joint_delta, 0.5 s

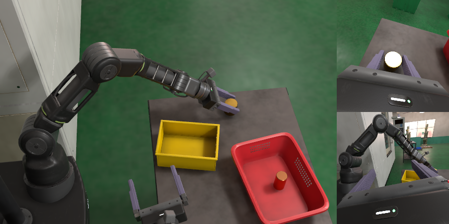R joints -107 -53 -95 119 17 56 75, 398 -14 269, -16 98 -7, 97 17 15, 110. L joints 0 39 -31 94 113 18 53, 716 402 39, 78 3 -62, 4 -100 0, 54. Torso joints 581. Camera 411 -655 1356, 4 62 -78, 99 -10 -3

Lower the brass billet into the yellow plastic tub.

R499500500500500500500500 L499507498498514501491482
